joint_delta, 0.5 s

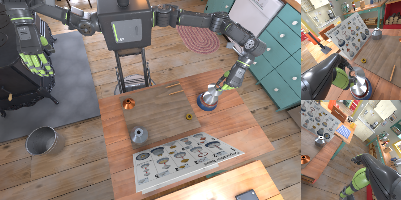R joints 8 120 30 111 -66 79 -146, 369 -324 382, 0 0 -100, 100 0 0, 96, tips 15 -12 123, 21 106 124, 4 106 125, -13 107 122, -28 104 102. L joints 91 71 -74 74 113 -76 -18, 511 412 201, -12 -25 -96, -90 44 -1, 16, tips 15 -25 124, 15 -66 125, 7 -45 63, -10 -43 56, -22 -42 51. Torso joints 400. Base. Camera 825 -18 827, -43 10 -90, 19 98 1

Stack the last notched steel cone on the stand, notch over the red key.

L495489509447513468439486t501495499i501505499m500500502r500500500l500501501 B500500500
